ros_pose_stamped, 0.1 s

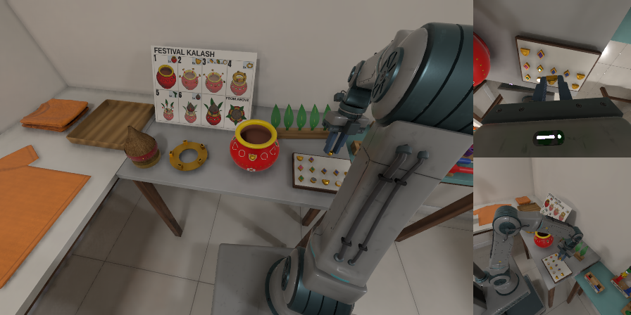R 435 -127 99, -27 11 -96, 12 -98 -14, 22. Base. Camera 0 155 557, 64 4 -77, 6 -100 0
pose: {position: {x: 0.4353, y: -0.1275, z: 0.0987}, orientation: {x: -0.987, y: -0.071, z: 0.131, w: 0.063}}
gripper: {position: 0.0218}
base: {forward: 0.0000, left: 0.0000, turn_left: 0.000}

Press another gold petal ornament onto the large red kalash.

pose: {position: {x: 0.4185, y: -0.0733, z: 0.1351}, orientation: {x: -0.969, y: -0.223, z: 0.005, w: 0.110}}
gripper: {position: 0.0161}
base: {forward: 0.0000, left: 0.0000, turn_left: 0.001}
